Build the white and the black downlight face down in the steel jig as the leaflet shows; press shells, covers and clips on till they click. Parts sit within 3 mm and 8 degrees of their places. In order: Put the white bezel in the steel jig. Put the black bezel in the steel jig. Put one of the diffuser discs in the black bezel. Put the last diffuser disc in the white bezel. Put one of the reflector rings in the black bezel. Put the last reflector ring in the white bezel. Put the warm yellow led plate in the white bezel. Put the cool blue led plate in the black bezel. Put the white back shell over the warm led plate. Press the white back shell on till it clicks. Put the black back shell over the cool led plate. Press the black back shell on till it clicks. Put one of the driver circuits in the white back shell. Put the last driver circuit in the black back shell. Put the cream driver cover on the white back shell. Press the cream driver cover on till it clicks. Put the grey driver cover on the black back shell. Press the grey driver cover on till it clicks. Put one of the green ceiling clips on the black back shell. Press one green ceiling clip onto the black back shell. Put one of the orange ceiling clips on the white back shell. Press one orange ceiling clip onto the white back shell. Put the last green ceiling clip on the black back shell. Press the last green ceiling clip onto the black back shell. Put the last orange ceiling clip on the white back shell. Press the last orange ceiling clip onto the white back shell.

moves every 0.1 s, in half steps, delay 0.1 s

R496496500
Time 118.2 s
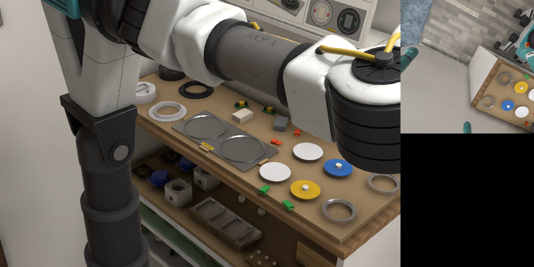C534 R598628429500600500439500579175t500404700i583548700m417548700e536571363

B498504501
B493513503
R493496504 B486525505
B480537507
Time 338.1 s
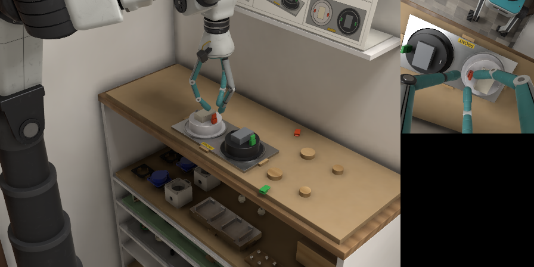C534 R506683552499600499447500585024t500481699i516509699m484510699e531566478

R551488374500580500500e501532337
R551496370500584500500e490536336
R551498370499584498500e476546340
R551498370497584499500
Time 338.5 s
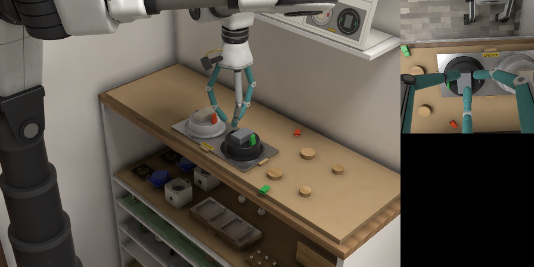C534 R516680531499600500492500600024t500481699i516509699m484510699e531570451

R551500370497584499500
R551506374499582498500
R547522380499578498500
R536554405499562498500
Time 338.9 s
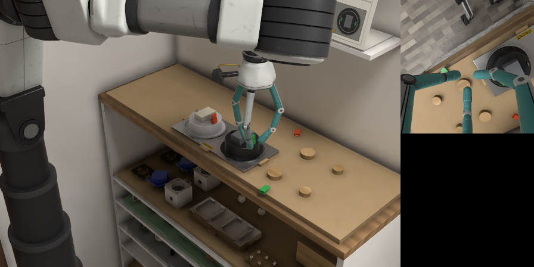C534 R525681508499600500541500591024t500481699i516509699m484510699e525576425

R525582434497544499500
R512588464
R502574486499510498500
R498546496
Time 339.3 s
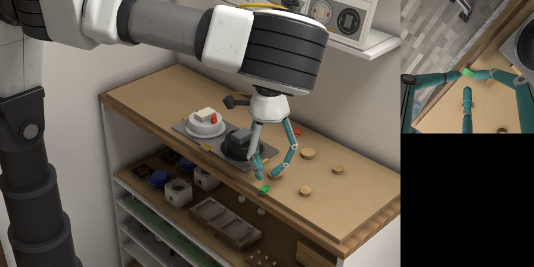C534 R530694497499600500562501578024t500481699i516509699m484510699e520581415

R496520500
hold
hold
hold
hold
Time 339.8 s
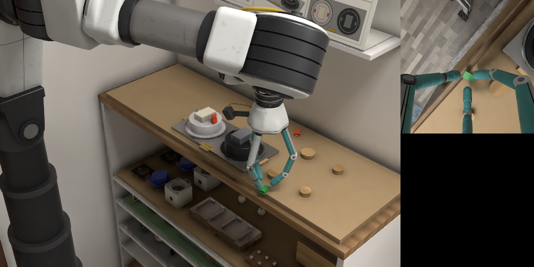C534 R530699497500600500563500578024t500481699i516509699m484510699e520583416

R498516501500498500500
R498530501e502516504
R498532501e501524506
R498520501499498498500e498522501
hold
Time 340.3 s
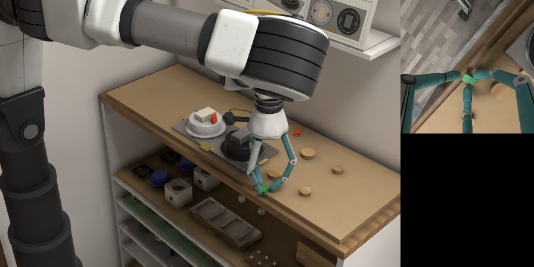C534 R530703497500600500562500578024t500481699i516509699m484510699e521585418

hold
hold
Ri501501500
Rt500504500i496498500m504498500
hold
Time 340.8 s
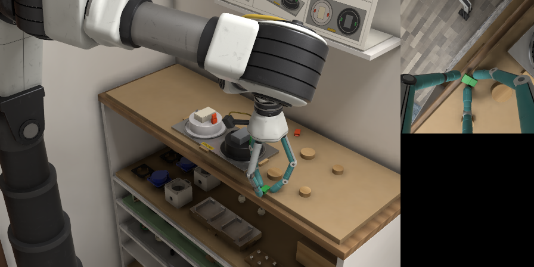C534 R530704497500600500562500579024t500481699i516509699m484510699e521587418

Rt500504500m504497500
R497500499t500504500i495498500m504497500
Rt500504500i496498500
Rt500499500m499500500
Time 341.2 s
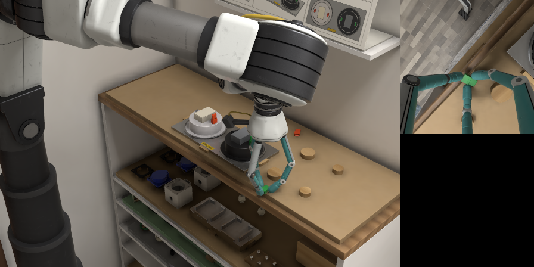C534 R530704497500600500562500579015t500486699i513508700m488507700e521587418

Rt500502499i495497498m504497498
Rt500507497i491495496m510494496
Rt500507498m510495497
hold
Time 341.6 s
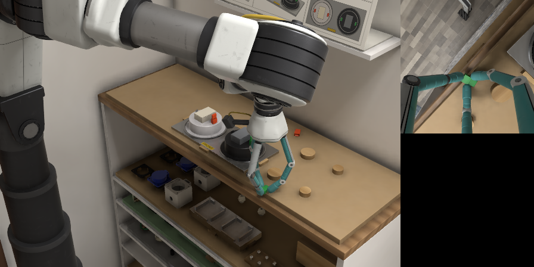C534 R530704497500600500562500579013t500487699i512507699m489506699e521587418

Rm508496497
hold
hold
R498468501
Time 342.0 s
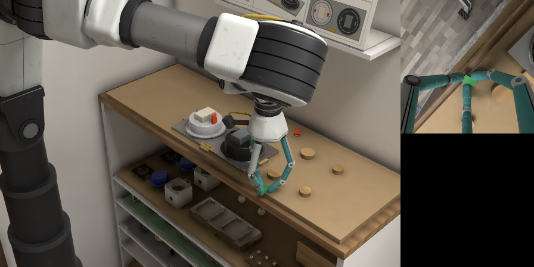C534 R530704497501600500562500579013t500488699i512507699m489506699e521587418

R496438502500498500500
R495410509500484500500
R490404518500464500500
R491420528500440500500
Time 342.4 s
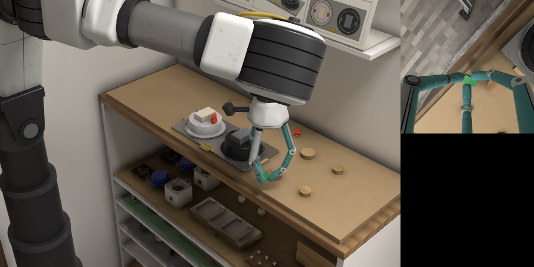C534 R530694498501600500558500582012t500488699i512507699m489506699e519585415

R489442538498422501500
R488468542498410501500e519486533
R487482545498402501500e522486539
R487492545498400501500i491496497m509497497e522486539
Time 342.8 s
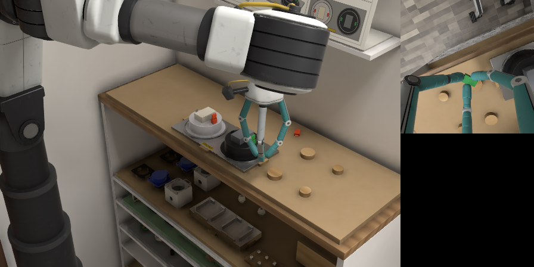C534 R529685504500600500515500599012t500488699i512507699m489506699e521582417

R486496546500398500500
R486498546500396500500
R486498546500396500500
R486496546500396500500
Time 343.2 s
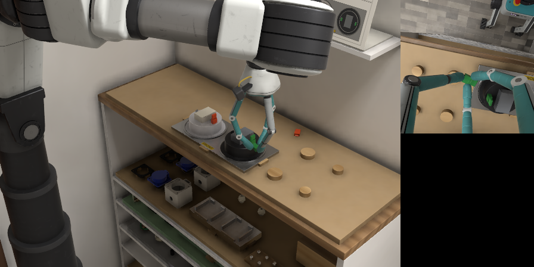C534 R527684512500600500455500589012t500488699i512507699m490506699e525580425

R486498548500396500500e519490546
R486498548500398500500
R486498548500398500500
R485498544500400500500
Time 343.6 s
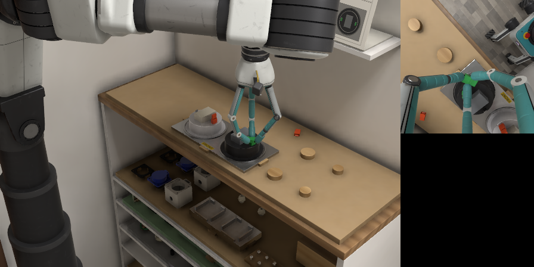C534 R525684520500600500411500546012t500488699i512507699m490506699e528579434

R486498541500402500500
R488496541500406500500e509490540
R488498541500408500500e509490540
R489496540500412500500e508488538
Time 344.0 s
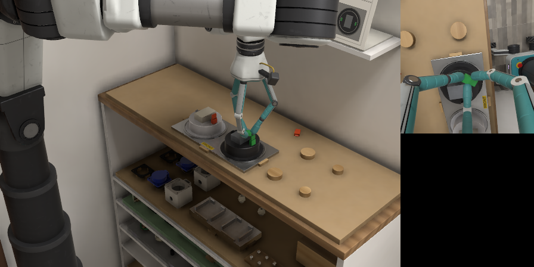C534 R523684527500600500401500489012t500488699i512507699m490506699e530578442

R487498539500414500500e506494539
R488498536500422500500e506492537
R490502531500432500500
R493510523502448499500
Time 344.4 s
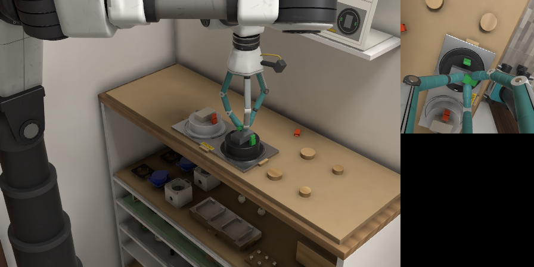C534 R521684534500600499418500443012t500488699i512507699m490506699e532576450

R494518516502464499500
R494516507500480500500
hold
R496500502500498500500i491497498
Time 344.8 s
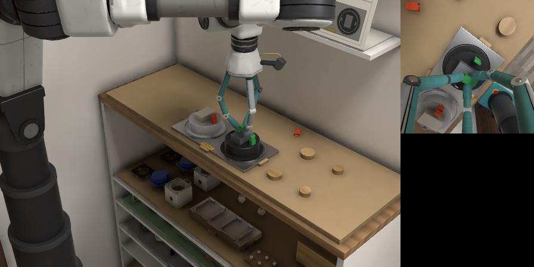C534 R521687536500600500432500427012t500488699i512507699m490506699e532576454

R496498500
Ri490497497
R497498499
R497502499
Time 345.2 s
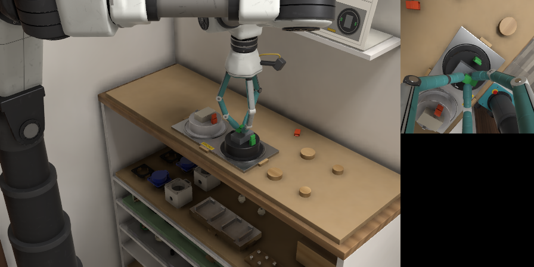C534 R520687536500600500432500427013t500488699i512508700m490506699e532577454

R496510500
R496514500
R496512500
R496506502
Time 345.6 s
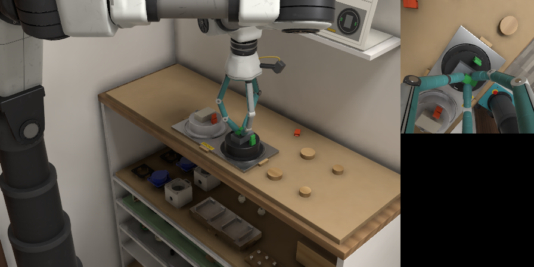C534 R520689536500600500432500427012t500488699i512508700m490506699e532577454

hold
Rt500502499i495498498m504498498
Rt500499500i500500501m501500500
Ri501501500m499500500
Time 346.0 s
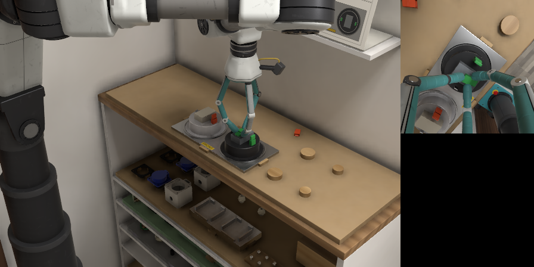C534 R520690536500600500432500427013t500488698i512508699m489507699e532578454

Rt500499500i502501500m499501500
R497500499t500498500i502501500m499501500
Rt500497500i503502500m498501500
Ri504502500m498501500
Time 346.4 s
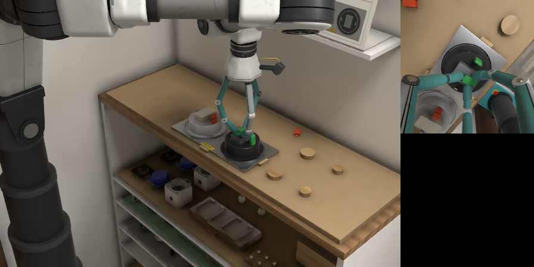C534 R520690537500600500432500427017t500485699i514508699m488507699e532578454

Rm497502500
Ri503502500
hold
Rm498501500
hold
Ri499499500
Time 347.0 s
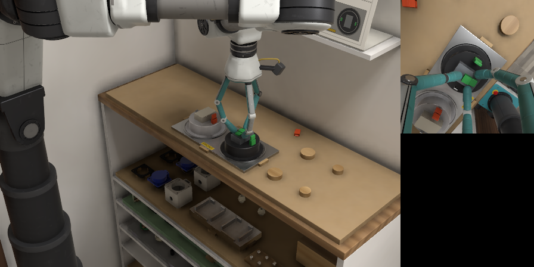C534 R520690536500600500432500427023t500484699i517510699m485509699e532578454

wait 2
R499468503
R505440506505498496500
R523430522517498484500t500499500
R540446535530498473500t500498500
R545472537539500465500t500498501
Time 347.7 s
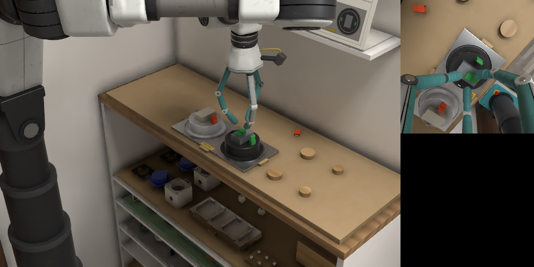C534 R522683538503600503432504427023t500483699i517510699m484509699e532575451

R535492528542500461500
R514506511543500459500t500504499i495497498m505497498
R495510498545498458500t500501500i499499500m500500501
R479512483547498457500t500499500e470566415
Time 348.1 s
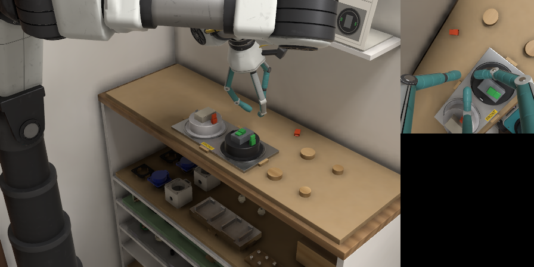C534 R530680545524594526437535431023t500482699i516509699m485509699e530581442

R470510476547498457500e464574415
R461512472547498459500e457582419
R460514470547498459500e454584426
R459516468547498457500
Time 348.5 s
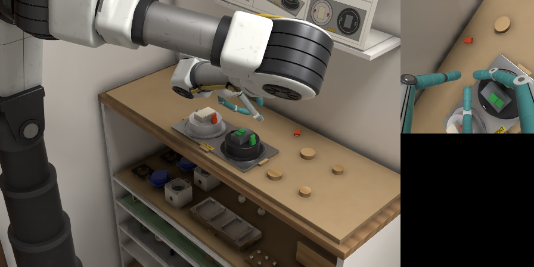C534 R528681543545575549450566445024t500481699i516509699m484509700e525593429

R461516467545498458500
R460518470545496458500
R462516473542496461500
R467514480535496467500e474560496
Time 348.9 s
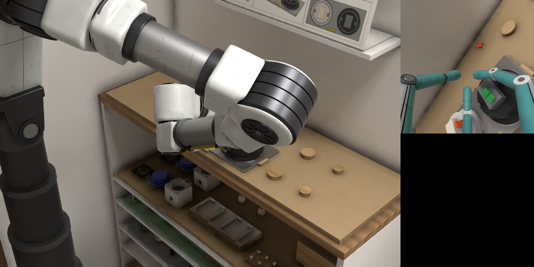C534 R524682538560547565469588465024t500481699i516509699m484509700e519606423

R476508485528498474500
R485504491
hold
hold
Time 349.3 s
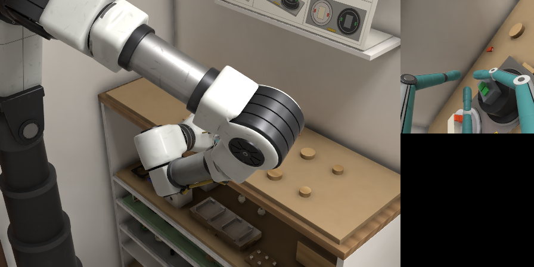C534 R520683535564524573484597482024t500481699i516509699m484509700e516615423

R496498502502500499500
hold
hold
hold
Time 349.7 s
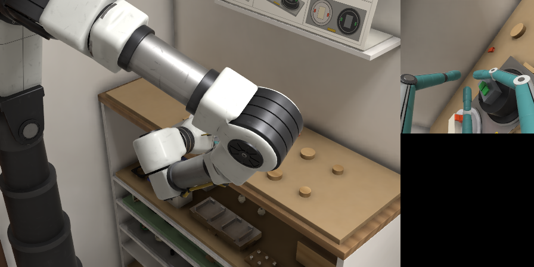C534 R519683535565523573485597483024t500481699i516509699m484509700e516616423

R496512502500504500500
R497524503500508500500
R497530503
R498528501
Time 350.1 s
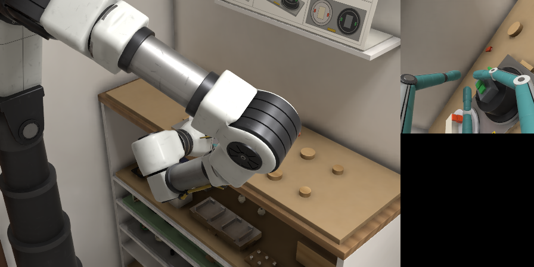C534 R519685536566523571484597483024t500481699i516509699m484509700e515618425

R497520499
R497512499
R496504502
R496502502
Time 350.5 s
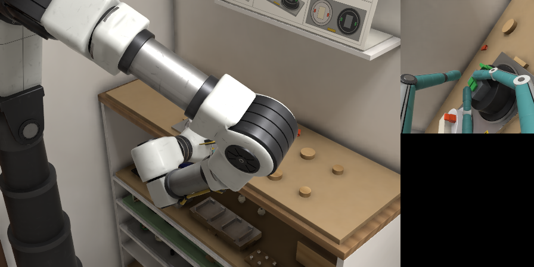C534 R520689535567522571484597484023t500481699i516509699m484509700e515621427

hold
Rt500502500i498500500m503499499
Rt500508500i496499500m505498500
Rt500505500
Rt500504500i496499500m504499500
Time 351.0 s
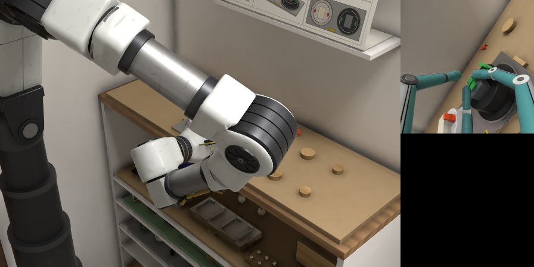C534 R519689536567523571484597484019t500484699i515507699m486507699e515621427

Rt500504500i496499500m505499500
Ri500501500m501501500
Rt500502499i495498498m506498498
Rt500504497i490496496m511495495
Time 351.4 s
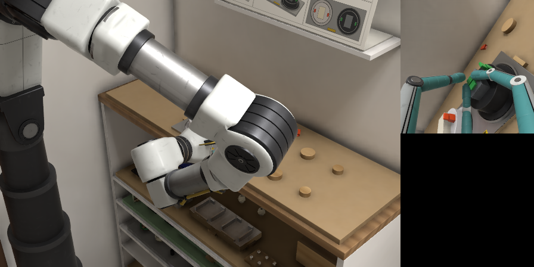C534 R519689536567523571484597484011t500491699i513506700m488505700e515621427

Rt500504497i489495496
hold
Rt500501500i490497497
Rm510498497
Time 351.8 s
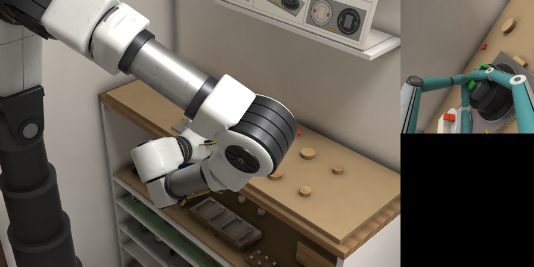C534 R519689536567523571484597484006t500495696i512504699m490502698e515621427

hold
hold
hold
hold
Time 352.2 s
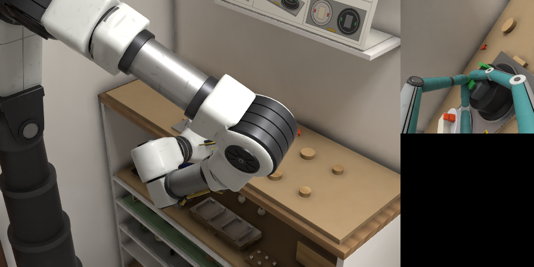C534 R519689536567523571484597484006t500495697i512504699m490502698e515621427

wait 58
R498468501503502503500
R496442502509506511500
R495436504523512527500
R494452505539518544500e499486483
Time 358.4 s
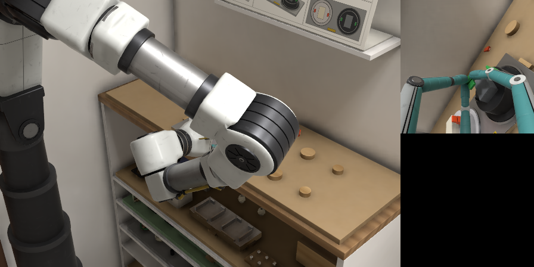C534 R520684536568523570480597487006t500495697i512504699m490502698e515620425

R493474508552526558500e499498494
R493486508562530569500
R493494508566532573500
R493496508569534576500
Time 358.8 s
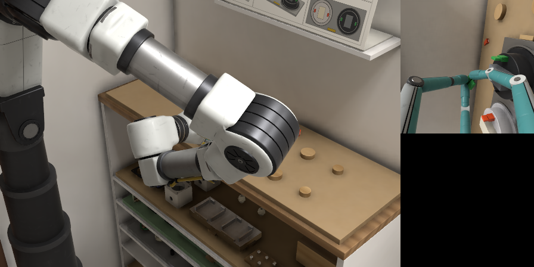C534 R519680537569526567448583521006t500495697i512504699m490502698e514619424

R493496508569536574500
R493496510569536574500e490510493
R492496510569540574500e492512497
R493496510568542573500e491516500
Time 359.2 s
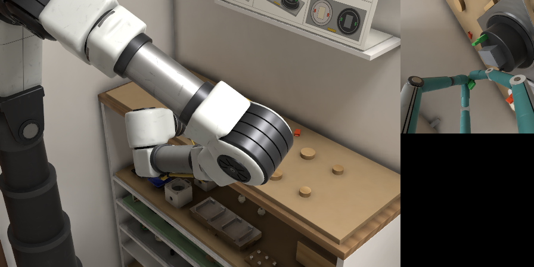C534 R518680538570531564429536560006t500495697i512504699m490502698e512622423

R491496509566546573500e487522501
R493494510565548572500e487522499
R492494510562552571500e487526506
R493494510561554571500e486524508
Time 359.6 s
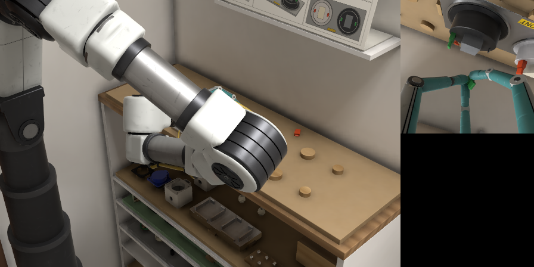C534 R518680539571539558446478581006t500495697i512504699m490502698e510626424

R492494510558558570500
R493492510556560571500
R494492511554562568500
R494492511554566566500e485534520
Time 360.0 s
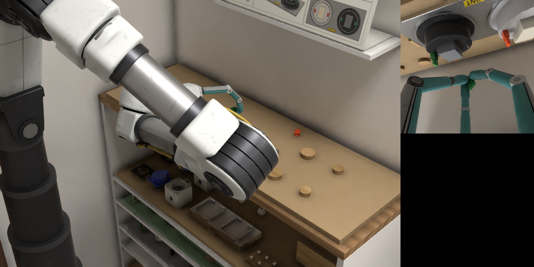C534 R517680540571551549493436577006t500495697i512504699m490501698e508632426

R492492512550572563500
R493492514547576560500
R494492516539582557500
R496492515533582553500e467562574
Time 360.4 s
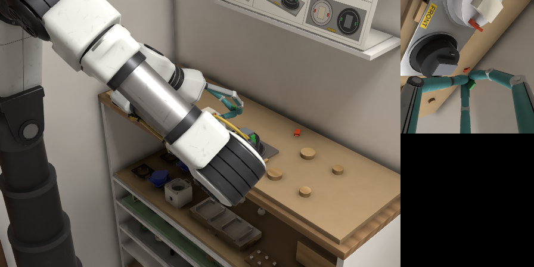C534 R516680541567565536548425546006t500495697i512504699m490501698e504640432

R494494511521570543500e471552572
R495494509513554529500e477538561
R494494507507542521500e480530553
R496494506506536517500e484524547
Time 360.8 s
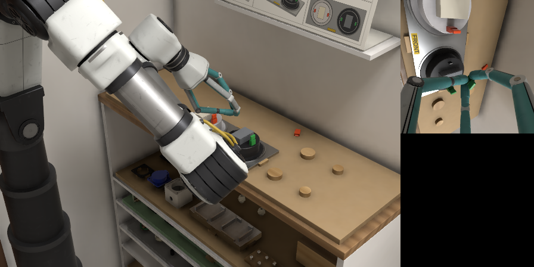C534 R515680542560578520577437511006t500495697i512504699m490501698e499650445

R496494511506534517500e532478543
R499496512504536518500e594416543
R501496508502538519500e618380543
R503496503500542520500e602386542
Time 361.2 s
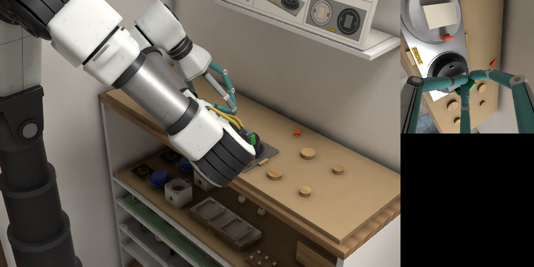C534 R515680544555583510584446492006t500495697i512504699m490501698e503648454

R500496500500542520500e571410536
R497494503500542520500e548432533
R499496507501556526500e538440536
R501498513502572534500e537436538
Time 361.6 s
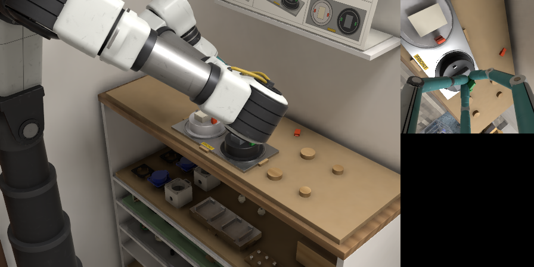C534 R515680543546589497585455471006t500495697i512504699m490501698e517631462

R503510512503576536500e534438526
R502526510502570534500e524456514
R500540504502552523500e507486501
R497548503502532514500e498506495
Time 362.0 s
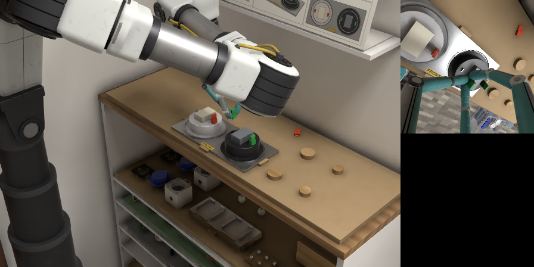C534 R514684544523596483571471436006t500495697i512504699m490501698e522622469

R496538502
R496522502
hold
hold
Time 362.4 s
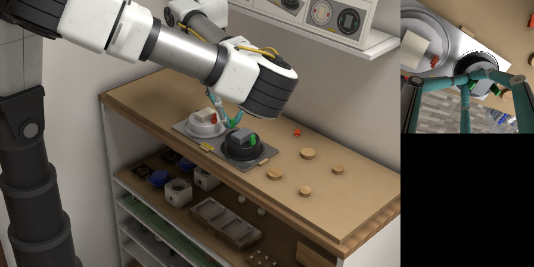C534 R514690544517597482566475429006t500495697i512504699m490501698e522623469

hold
R497500499496492500500
R497502499493488499500
R497506499493488499500
R498510501495492498500
